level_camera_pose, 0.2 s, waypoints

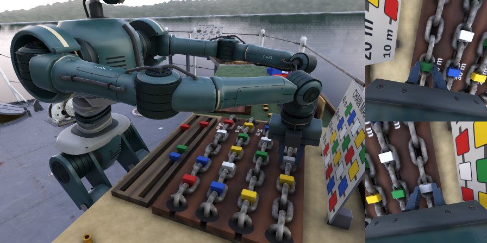R 269 356 537, 11 97 20, 91 -1 -42, 29. L 346 356 702, -7 98 -20, -90 2 43, 29. Base. Camera 399, -1 41 91, 100 3 0
R567589384511597520591499458029 L587589426493598480410502543029 B500500500

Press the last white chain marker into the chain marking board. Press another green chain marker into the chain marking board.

R567591384508598519591501458016 L587591426491598482410500543016
